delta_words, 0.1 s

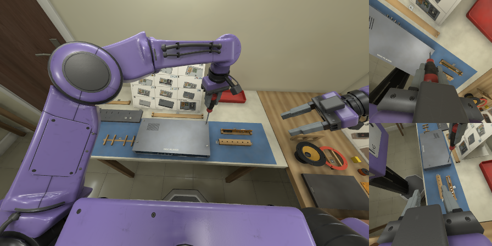R 344 331 227, -70 71 5, 7 0 100, 55. L 116 386 375, 1 100 0, 94 -1 35, 30. Base. Head 2 55. Camera 590, 0 82 57, 100 0 0

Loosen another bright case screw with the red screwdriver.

R right 0 L left 1 down 1 near 1 ccw 36 close 30 B500500500
